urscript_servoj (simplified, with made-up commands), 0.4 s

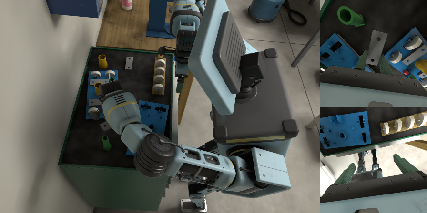R joints 145 43 -86 134 -52 92 -88, 273 -152 211, 0 0 -100, 0 -100 0, 110. L joints 132 4 -115 75 118 -75 97, 525 -4 78, 0 1 -100, 57 -82 0, 33. Torso joints 458. Base. Camera 381 518 1023, -4 -54 -84, -100 -4 7
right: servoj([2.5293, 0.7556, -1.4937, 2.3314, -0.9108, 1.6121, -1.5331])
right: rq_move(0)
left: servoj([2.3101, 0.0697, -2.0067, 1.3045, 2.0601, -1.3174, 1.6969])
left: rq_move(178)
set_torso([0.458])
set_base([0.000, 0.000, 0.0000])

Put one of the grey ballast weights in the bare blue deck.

right: servoj([2.5304, 0.7567, -1.4949, 2.3339, -0.9120, 1.6101, -1.5241])
left: servoj([2.3772, 0.1725, -1.9482, 1.6447, 2.0139, -1.2809, 1.6447])
left: rq_move(200)
